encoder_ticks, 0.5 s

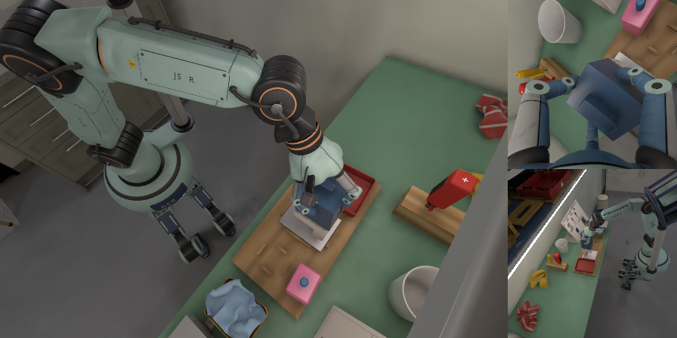R joints -38 9 87 -23 50 -145, 496 298 251, 47 11 -88, -86 -17 -48, 64, tips 0 -27 144, 42 24 146, -39 22 146. Torso joints 156. Base. Camera 576 101 722, -44 22 -87, 63 77 -12
1619,2150,3039,1785,2617,400,64,0,-27,144,42,24,146,-39,22,146,156,0,0,2048

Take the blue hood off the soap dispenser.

1617,2147,3030,1787,2629,397,50,0,-3,133,-1,1,128,3,2,128,156,0,0,2048
